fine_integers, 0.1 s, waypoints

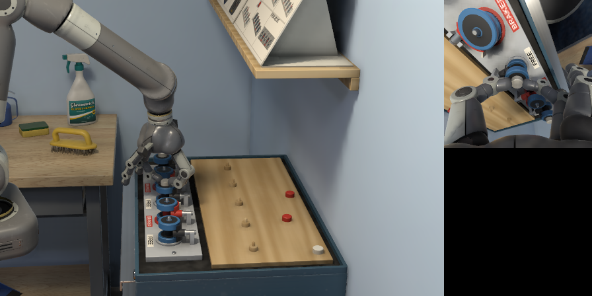R 495 -33 69, 10 10 -99, -56 83 3, 19, tips 0 -23 157, 30 101 173, 0 18 160, -30 100 173. Base. Camera -168 -1582 799, 44 83 -35, 89 -46 2
49527,-3262,6944,-8768,28790,1014,1859,0,-2348,15705,3034,10061,17318,0,1841,15961,-3034,10003,17345,0,0,0

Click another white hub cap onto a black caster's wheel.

49521,-3273,6973,-8778,28793,1014,408,0,-2081,15624,3034,10068,17311,0,1399,15820,-3034,10010,17338,54,3,-14
